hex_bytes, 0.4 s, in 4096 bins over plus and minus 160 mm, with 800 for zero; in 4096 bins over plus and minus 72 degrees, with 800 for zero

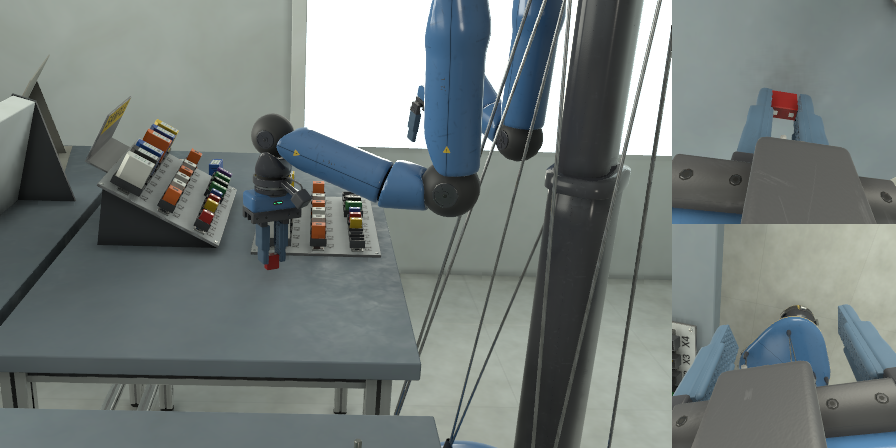R 251 445 1906, -9 98 18, 92 2 39, 94. L -98 546 1333, 0 100 -1, 88 0 48, 23. Base. Camera 588, 1 34 94, 100 -4 0

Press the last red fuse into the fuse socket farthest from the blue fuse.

800800800800800800000976D51719801800991FFF800800800
